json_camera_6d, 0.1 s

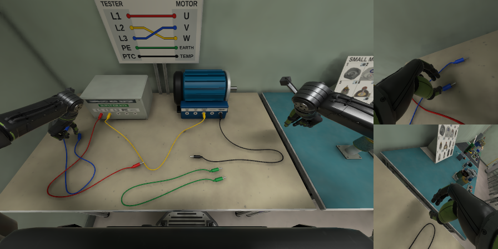R 438 -5 570, -2 56 83, 95 -23 19, 21, tips 15 29 124, 24 65 125, 7 65 125, -10 40 66, -22 39 60. L -552 45 646, -7 57 82, 92 -29 28, 21, tips 15 -29 124, 23 -65 125, 6 -65 125, -10 -41 66, -21 -39 60. Base. Head 0 52. Camera 586, 0 -62 -79
{"right": {"position": [0.438, -0.005, 0.570], "rotation": [-0.296, -0.793, 0.533, 0.955, -0.231, 0.186], "gripper": 0.021, "thumb": [0.015, 0.029, 0.124], "index": [0.024, 0.065, 0.125], "middle": [0.007, 0.065, 0.125], "ring": [-0.010, 0.040, 0.066], "little": [-0.022, 0.039, 0.060]}, "left": {"position": [-0.552, 0.045, 0.646], "rotation": [-0.393, -0.767, 0.507, 0.917, -0.288, 0.276], "gripper": 0.021, "thumb": [0.015, -0.029, 0.124], "index": [0.023, -0.065, 0.125], "middle": [0.006, -0.065, 0.125], "ring": [-0.010, -0.041, 0.066], "little": [-0.021, -0.039, 0.060]}, "base": [0.000, 0.000, 0.000], "head": [0.001, 0.901]}

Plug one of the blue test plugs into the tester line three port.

{"right": {"position": [0.438, -0.005, 0.569], "rotation": [-0.296, -0.793, 0.532, 0.955, -0.230, 0.187], "gripper": 0.021, "thumb": [0.015, 0.029, 0.124], "index": [0.024, 0.065, 0.126], "middle": [0.006, 0.065, 0.126], "ring": [-0.010, 0.041, 0.065], "little": [-0.021, 0.039, 0.060]}, "left": {"position": [-0.539, 0.050, 0.643], "rotation": [-0.430, -0.748, 0.506, 0.901, -0.320, 0.294], "gripper": 0.021, "thumb": [0.015, -0.029, 0.124], "index": [0.023, -0.065, 0.125], "middle": [0.006, -0.065, 0.125], "ring": [-0.010, -0.040, 0.066], "little": [-0.021, -0.039, 0.060]}, "base": [0.000, 0.000, 0.000], "head": [0.001, 0.901]}
